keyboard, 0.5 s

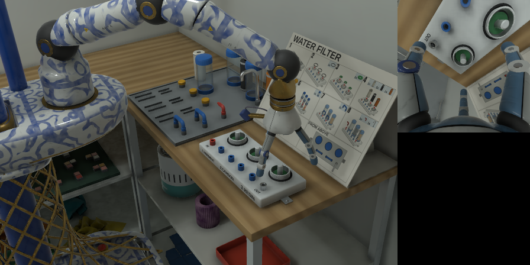R 168 694 1002, 1 100 3, 72 -3 70, 142, tips 0 -82 147, 70 40 147, -71 41 147. Base. Camera 782, -3 52 85, 100 6 0

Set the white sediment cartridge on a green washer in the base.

> a22 r18 w71 q2 x28 thumb 0 17 0 index -16 -9 0 middle 16 -9 0
